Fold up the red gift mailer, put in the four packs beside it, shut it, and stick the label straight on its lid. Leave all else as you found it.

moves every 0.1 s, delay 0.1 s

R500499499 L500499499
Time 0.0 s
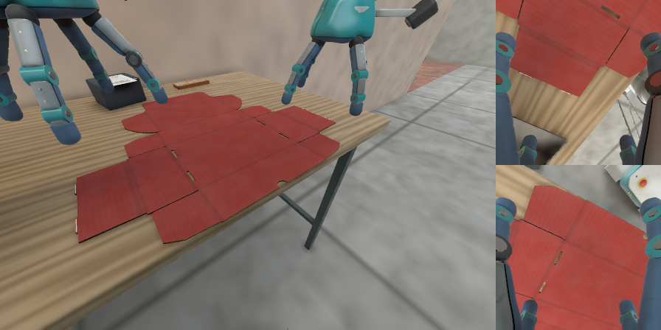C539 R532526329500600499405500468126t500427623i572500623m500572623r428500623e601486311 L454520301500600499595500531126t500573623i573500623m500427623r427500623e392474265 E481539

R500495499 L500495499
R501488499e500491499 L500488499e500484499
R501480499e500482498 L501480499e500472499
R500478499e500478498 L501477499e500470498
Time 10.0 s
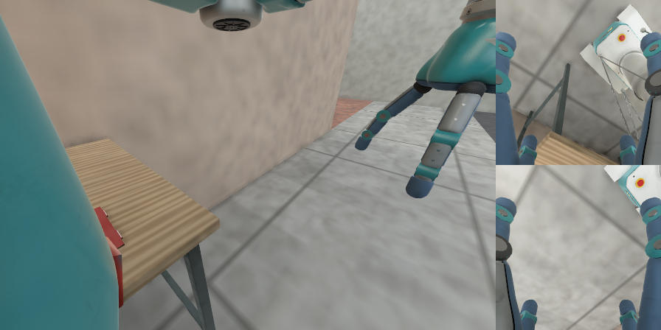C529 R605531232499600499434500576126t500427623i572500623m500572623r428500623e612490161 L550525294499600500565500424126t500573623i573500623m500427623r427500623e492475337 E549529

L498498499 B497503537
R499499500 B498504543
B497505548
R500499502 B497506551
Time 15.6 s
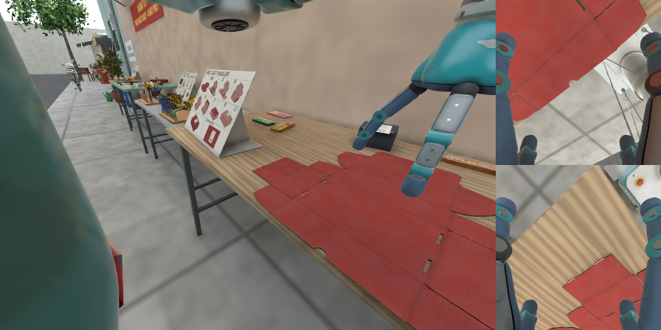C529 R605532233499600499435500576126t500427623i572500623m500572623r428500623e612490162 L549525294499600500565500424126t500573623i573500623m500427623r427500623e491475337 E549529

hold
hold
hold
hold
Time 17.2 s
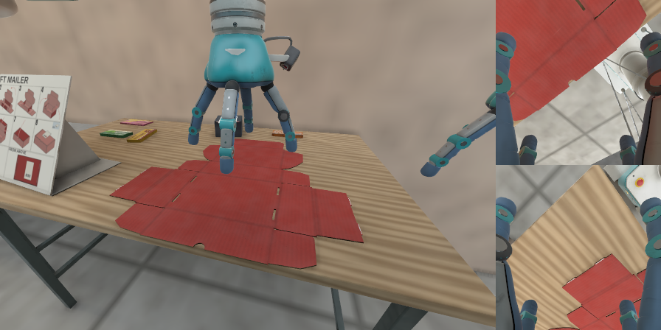C528 R570531306500600499400500508126t500427623i572500623m500572623r428500623e624491261 L487525311500600499600500491126t500573623i573500623m500427623r427500623e415475302 E504528

hold
hold
hold
hold
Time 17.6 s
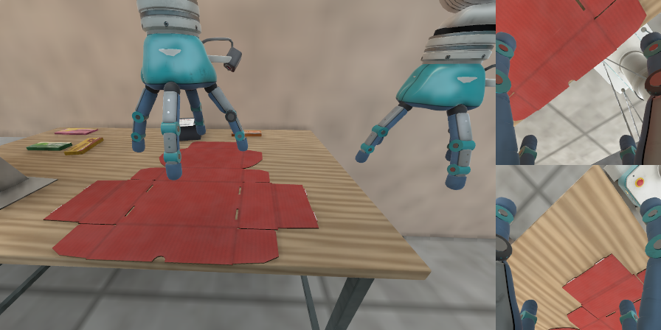C528 R561531313500600499400500498126t500427623i572500623m500572623r428500623e620491274 L478525309500600499600500501126t500573623i573500623m500427623r427500623e408475293 E498528

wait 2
Lt500505497i499500499m500501499r501500499
Lt500517490i492500502m500508502r508500502
Lt500523484i483500505m500517505r517500505
Lt500520485i483500504m500517504r517500504
Li482500503m500518503r518500503
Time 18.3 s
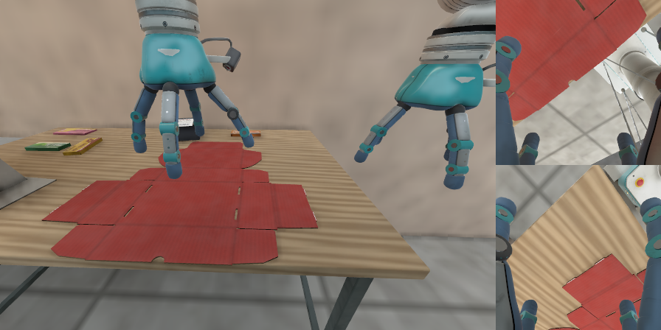C528 R561531313500600499400500498126t500427623i572500623m500572623r428500623e620491274 L478525309500600499600500501126t500591612i563500626m500437626r437500626e408475293 E498528

Li482500502m500518502r518500502
Li482500501m500518501r518500501
Li483500500m500517500r517500500
Li483500498m500517498r517500498
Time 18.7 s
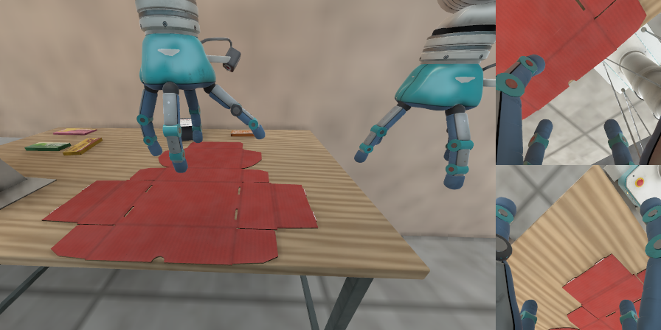C528 R561531313500600499400500498126t500427623i572500623m500572623r428500623e620491274 L478525309500600499600500501126t500598605i542500628m500458628r458500628e408475293 E498528

Li483500497m500517497r517500497
Li483500496m500517496r517500496
Li484500495m500516495r516500495
Li484500494m500516494r516500494
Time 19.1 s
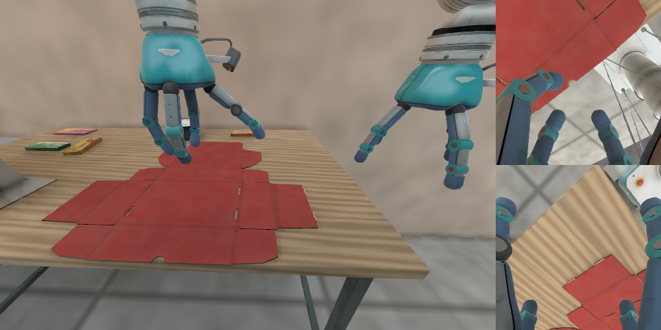C528 R561531313500600499400500498126t500427623i572500623m500572623r428500623e620491274 L478525309500600499600500501106t500597608i523500625m500477625r477500625e408475293 E498528

Lt500505495i485500493m500515493r515500493
L500498499t500506495i485500492m500515492r515500492
L500497498i486500491m500514491r514500491
Lt500505495i487500491m500513491r513500491
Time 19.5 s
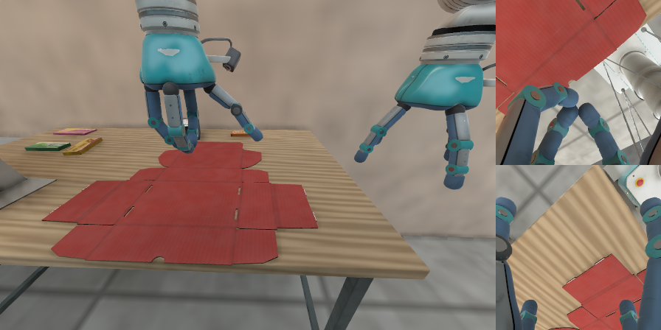C528 R561531313500600499400500498126t500427623i572500623m500572623r428500623e620491274 L478525309500600499600500501092t500598606i507500618m500493618r493500618e408475293 E498528

Lt500503497i487500491m500513491r513500491
Li487500490m500513490r513500490
hold
R490502504502497499500t500505500i495500500m500495500r505500500e494495507 L497501495498496501500r513500490
R472508513504493498500e479496519 L493505488496490502500i487500490
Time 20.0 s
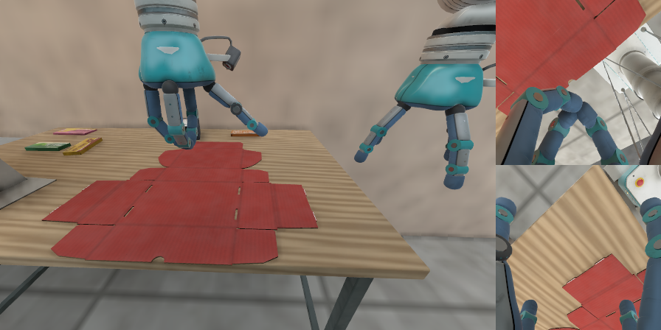C528 R559532314500600500400501496126t500428623i571500623m500571623r429500623e619490275 L478525308499600498600501503095t500602602i505500616m500493617r495500616e408475293 E498528

R458512520506490498500t500505500e467502525 L489508483494485502500
R454514521506488498500t500504500i496500500m500496500r504500500 L487509482493484502500
R455514520507488497500t500503500i496500500m500496500r504500500 L488508481492484503500
R455514520507488497500t500503500 L488508481492483503500
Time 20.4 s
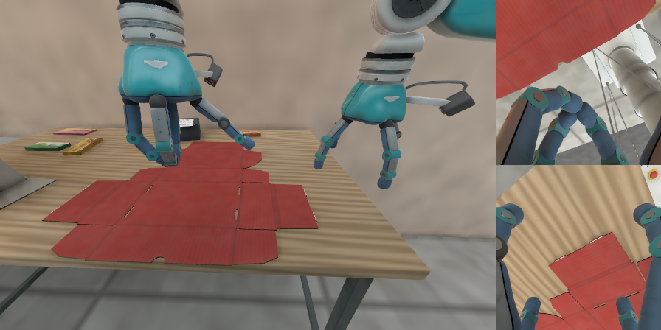C528 R541539323504600509402505480117t500435623i565500624m500565624r435500624e603492286 L473529301497599488596506526096t500602602i505500616m500493617r495500616e404479291 E498528

R454514521507488498500t500501501i496500501m500496501r504500501 L488509482493483503500
R455514521507489498500t500509502i485500502m500485502r515500502 L488509482493484503500
R456514520507489498500t500501500i497500500m500497500r503500500 L488508481493484503500
R455514520507488498500t500508501i488500501m500488501r512500501 L488508481493484502500
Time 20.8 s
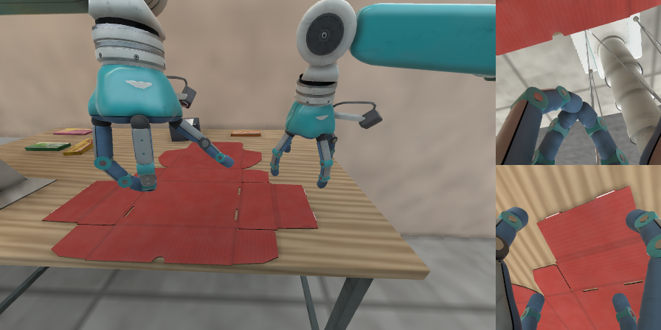C528 R522545333505598519407511464102t500441625i556500625m500556625r444500625e585494292 L467533293497597477587514548096t500602602i505500616m500493617r495500616e398482289 E498528

R455514521507488497500t500496498i508500498m500508498r492500498 L488509481493484502500
R455513521507488497500e453506502 L487509482493484503500
R456514521507488498500e452505499 L488508482493483503500
R456514520507489498500 L488508481493483503500
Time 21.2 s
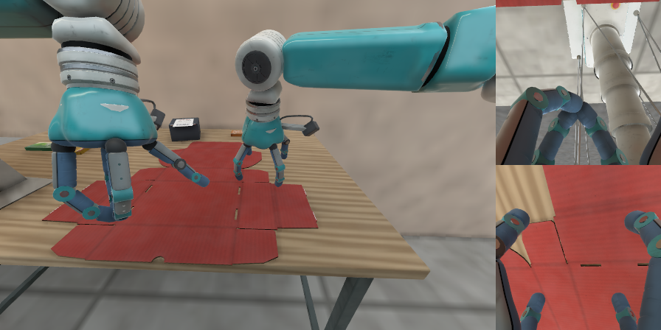C528 R502552343504596529416519449111t500437623i562500623m500562623r438500623e564496294 L462537285500594466572523566096t500602602i505500616m500493617r495500616e392486285 E498528

R456513520507489498500 L488508481493484502500
R456514520507489498500 L488509482493485502500
R465510517506491499500 L488509482493484503500
R482504508503495500500 L487509482492484503500
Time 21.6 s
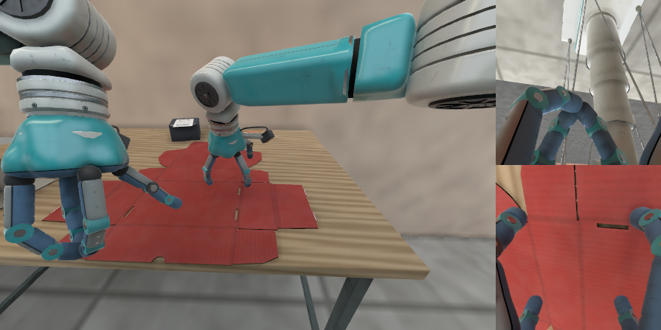C528 R485558352502593538425527439113t500437623i563500623m500563623r437500623e541495289 L457542277505590457553534578096t500602602i505500616m500493617r495500616e385489280 E498528

L488508481493484502500
L488508481493484503500
L488509481493484503500
L487509482493484502500
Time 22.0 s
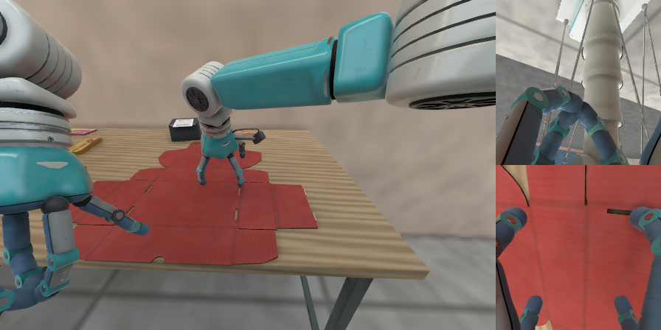C528 R483559352502592539426527438113t500437623i563500623m500563623r437500623e539495289 L451546269513586450532544584096t500602602i505500616m500493617r495500616e376492273 E498528

L489507485494487502500
L495503492497493501500
hold
hold
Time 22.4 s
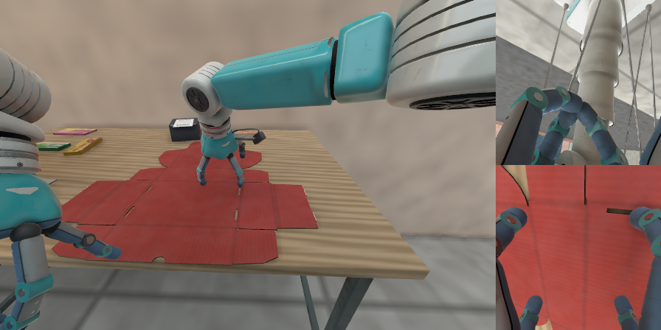C528 R483559352502592539426527438113t500437623i563500623m500563623r437500623e540495289 L449548265518583447520549585096t500602602i505500616m500493617r495500616e372492268 E498528

hold
hold
hold
R500498499
R500497498
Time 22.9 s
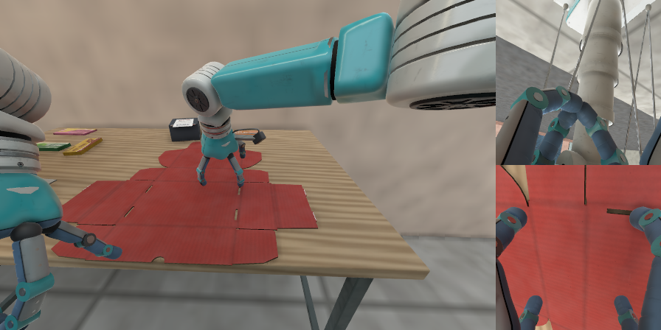C528 R483559352502592539426527438113t500437623i563500623m500563623r437500623e540495289 L449548265518583447521549585096t500602602i505500616m500493617r495500616e372492268 E498528

hold
hold
hold
R501511499503499499500
R501521498505499499500
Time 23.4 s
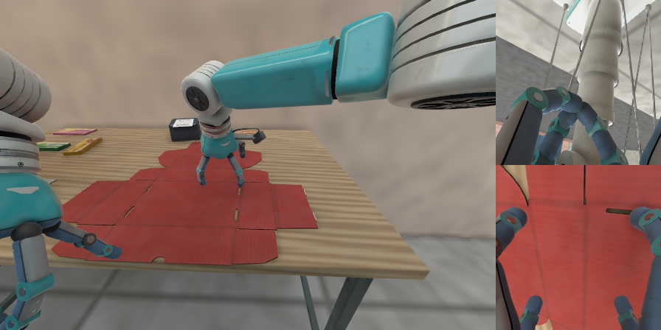C528 R483559352502592539426528438113t500437623i563500623m500563623r437500623e540496289 L449548266518583447521549585096t500602602i505500616m500493617r495500616e372492268 E498528

R500522498505499500500
R500516499504500500500
R501513499
hold
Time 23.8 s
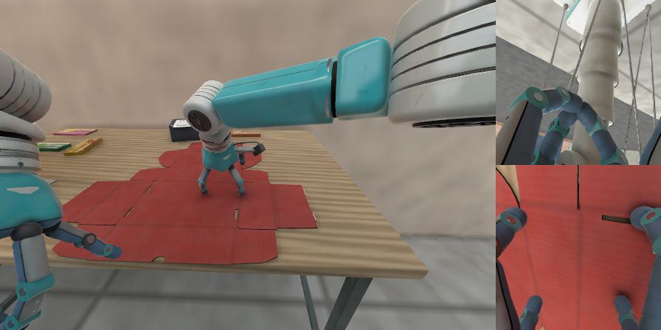C528 R483564352502589545427532439113t500437623i564500622m500563622r437500623e539499288 L449548266518583448521549585096t500602602i505500616m500493617r495500616e372493269 E498528

Rm500501501
R501513499i499500501
hold
R501510499i499500502
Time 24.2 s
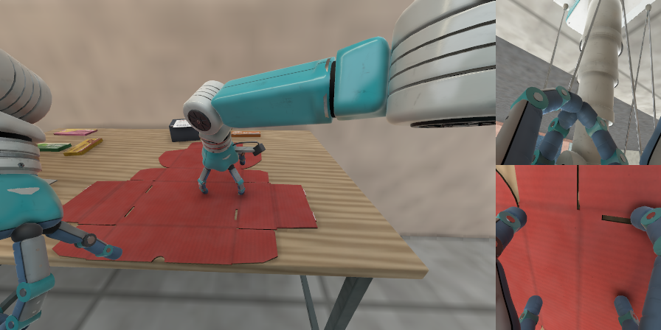C528 R483564352501590544427531439113t500437623i564500622m500563623r437500623e539499288 L449548266518583448521549585096t500602602i505500616m500493617r495500616e372493269 E498528

R502507499 L501499501
R509508498498501500500 L510499499
R517509498494500500500 L521499496
R523510500492500500500 L526498495
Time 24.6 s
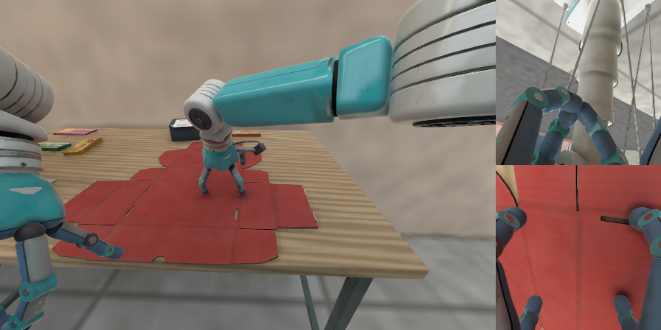C528 R485564351501592540427528438113t500437623i559500624m500563623r437500623e542499289 L452548265518583447521549585096t500602602i505500616m500493617r495500616e376494271 E498528

R526510501492500500500i507500499 L527498496
R527510500491500500500i510500499 L527499496
R529510499491500500500i514500498 L527499495
R533511498490500500500i517500497m500498501 L526499495
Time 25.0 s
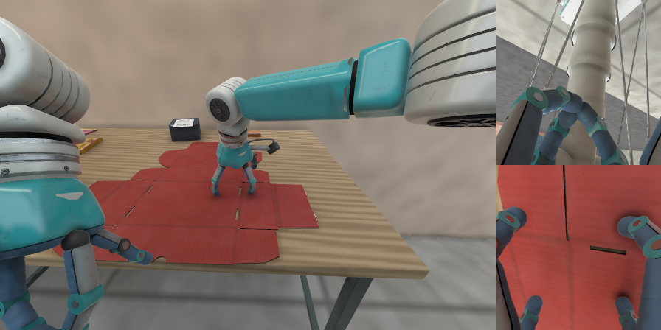C528 R494566350501596526427518435115t500437623i552500625m500565623r437500623e548499291 L463548263518583447521549585096t500602602i505500616m500493617r495500616e384498277 E498528

R536511497490500500500i520500496 L526499495500499500500
R538510496493500500500i521500496m500499500 L526499495
R538508495i521500495 L526499496
R537507495i517500496e543507502 L527499496
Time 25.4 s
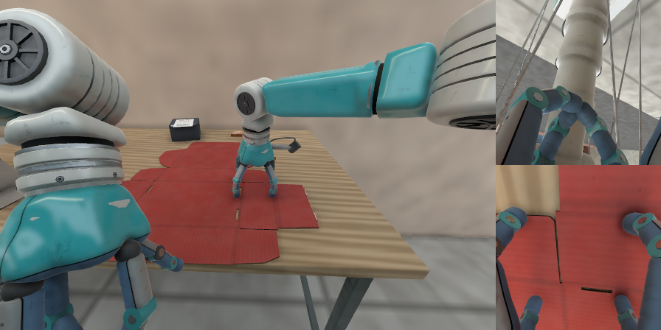C528 R507568349501599514426510433116t500437623i565500623m500566623r437500623e560501292 L474548260518583448520549585096t500602602i505500616m500493617r495500616e394501282 E498528

R534505494500499500500m500495501 L527499495
R530504494i502500499m500492502 L526499495
R527504495i497500501m500490503 L526499495
R525503496i494500502m500488503 L526498495
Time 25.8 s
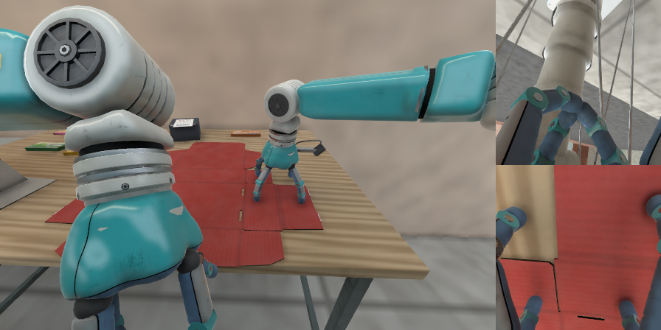C528 R521568346499599513426508433120t500436623i575500620m500570621r437500623e574502291 L487548258518583448520549585096t500602602i505500616m500493617r495500616e405503285 E498528

R524503496i493500502m500487503 L524498495
R517504497i492500502m500487503 L515499497
Ri492500502m500488503
Rm500487503
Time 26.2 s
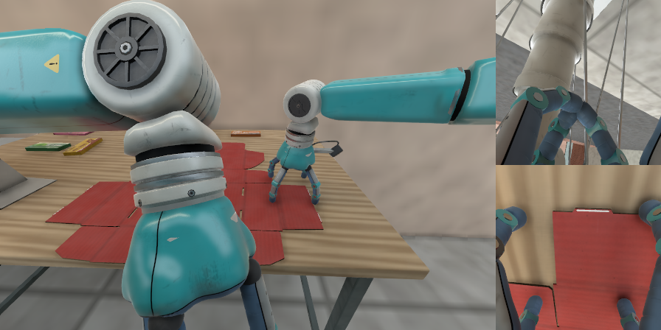C528 R526568345499599513426508433118t500437623i568500622m500568622r437500623e580502291 L493547257518583448520549585096t500602602i505500616m500493617r495500616e411503287 E498528

Ri495500501m500486503
Ri495500501m500485503
Ri494500501
Ri494500502m500484504
Rm500484504
Ri494500502m500483504 L501500501
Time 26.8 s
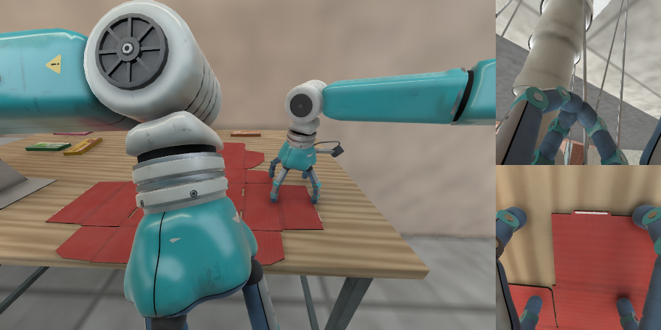C528 R526568345499599512426507433116t500437623i565500622m500566622r437500623e580502291 L493547257518583448520549585096t500602602i505500616m500493617r495500616e411503287 E498528

R503504500502500498500i494500502
Rm500483503 L500499500
Rm500483503
R500497501m500483503 L490500501
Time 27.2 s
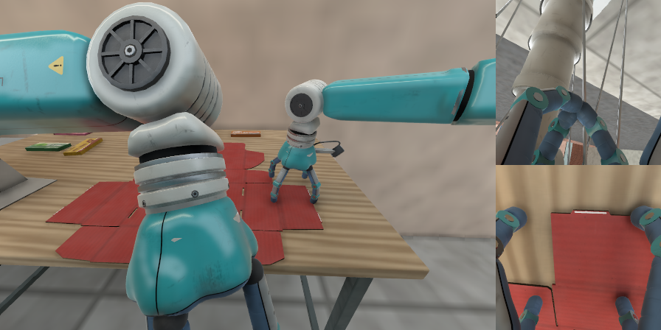C528 R526568345499599512426507433115t500437623i564500623m500565623r437500623e580502291 L493548257518583448520549585096t500602602i505500616m500493617r495500616e411504287 E498528

R493484502503500498500i494500501m500482503 L472502504502499500500
R478478503506500498500m500488501 L458503505503499500500
R461482503508500499500i501500500m500506499 L453503504503500500500
R452491503508500499500i504500499m500513498 L454503504503500500500
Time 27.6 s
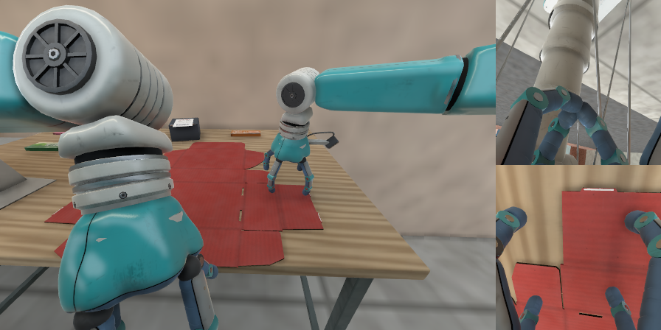C528 R515562347501598520426514434102t500437623i560500624m500552625r437500623e574500292 L476549260519585451519546587096t500602602i505500616m500493617r495500616e396501282 E498528

R450495505508500500500m500514498 L455503506503499500500
R449495505509500500500 L455504506504499500500
R450495504509500500500 L455506505504500500500
R454498504509500500500 L463515504506499500500
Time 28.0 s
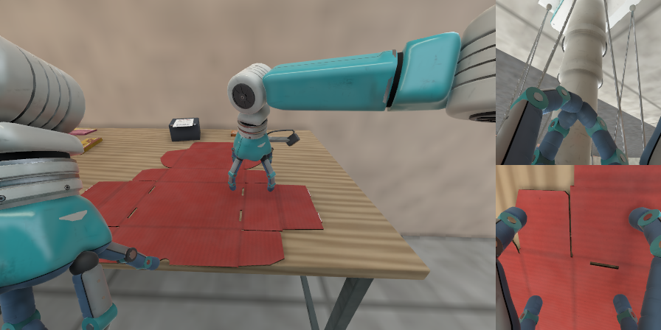C528 R493560350501595532427523436113t500437623i563500623m500563624r437500623e554498292 L456552263520588457518540590096t500602602i505500616m500493617r495500616e378496272 E498528

R462505503508501500500 L478529504510498500500
R475511501507501500500 L491529502509498500500
R489515500506500500500 L498515501505499500500
R498513499504500500500
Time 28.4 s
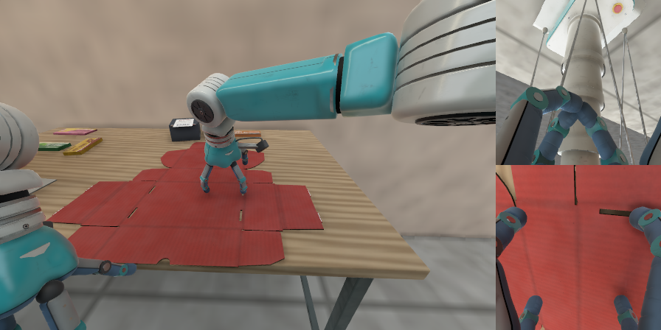C528 R484564351502592540426528439113t500437623i563500623m500563623r437500623e541499288 L453562264521591466516531594096t500602602i505500616m500493617r495500616e372499266 E498528

R501507498502500500500
hold
R501508499
L500499500
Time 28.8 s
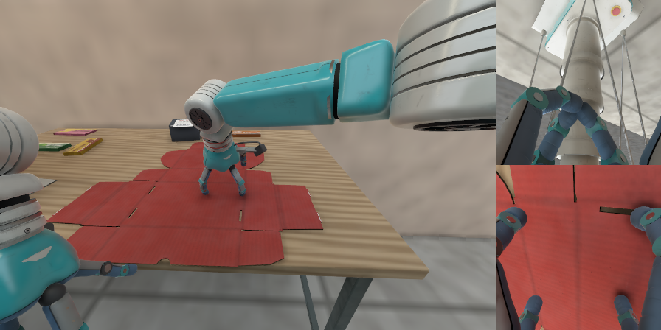C528 R484564351502591541426529439113t500437623i564500623m500563623r437500623e541499288 L453562264521592466516531594096t500602602i505500616m500493617r495500616e372499266 E498528

hold
Ri499500501 L500507500503499499500
Rm500501500 L501521499508497499500
L501530499511496500500
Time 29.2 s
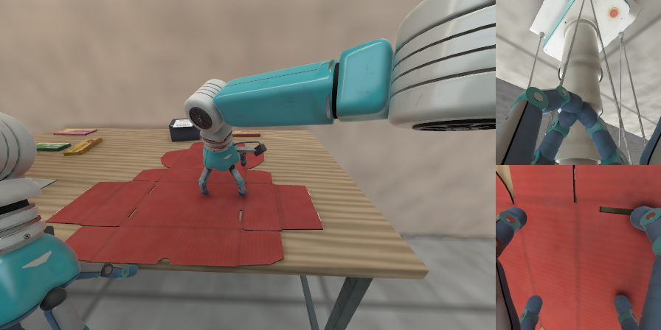C528 R484564351502591541426529439113t500437623i564500623m500563623r437500623e540499288 L453566264523593471515526596096t500602602i505500616m500493617r495500616e372501264 E498528

L502532501511496500500
L501525507508498499500
L501511513504499499500
Ri499500501 L501498514
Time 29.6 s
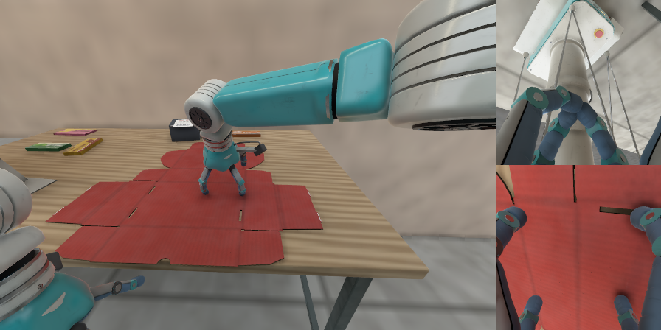C528 R484564351502591541426529439113t500437623i564500623m500563623r437500623e540499288 L454576267524595483511514598096t500602602i505500616m500493617r495500616e372507261 E498528

Ri499500502 L500490509
L500487505
L500486504
Ri499500501m500502500 L501487504501500500500
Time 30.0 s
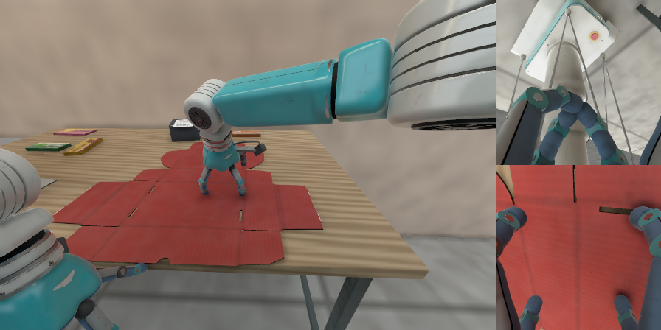C528 R484564351502591541427529439113t500437623i563500624m500563623r437500623e540499288 L454572270524596483511514598094t500601604i505500616m500493617r495500616e372504263 E498528

L501488505504499500500
L502490505505499500500
hold
hold
